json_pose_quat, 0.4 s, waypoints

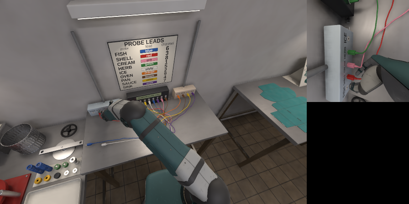R 575 564 916, 49 84 -24, 8 -31 -95, 15, tips 15 27 124, 15 70 126, 6 43 74. Base. Head 0 48. Camera 19 173 1660, 67 -1 -74, -1 -100 0
{"arm": {"position": [0.575, 0.564, 0.916], "rotation": [0.575, -0.777, 0.117, -0.228], "gripper": 0.015, "thumb": [0.015, 0.027, 0.124], "index": [0.015, 0.070, 0.126], "middle": [0.006, 0.043, 0.074]}, "base": [0.000, 0.000, 0.000], "head": [-0.009, 0.839]}

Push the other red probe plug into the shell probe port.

{"arm": {"position": [0.555, 0.558, 0.944], "rotation": [0.565, -0.790, -0.028, -0.236], "gripper": 0.014, "index": [0.015, 0.067, 0.126]}, "head": [-0.009, 0.837]}
